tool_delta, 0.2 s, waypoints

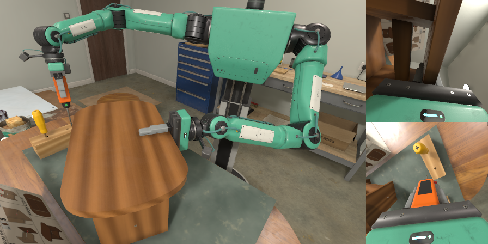R -465 336 714, 7 98 -17, -52 18 83, 42. L -83 301 405, -94 0 -34, 0 -100 0, 18. Base. Camera 772, 3 53 85, 100 -6 0

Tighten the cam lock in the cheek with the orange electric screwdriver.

R463478496533505504490 L499491500496500499482 B500500500
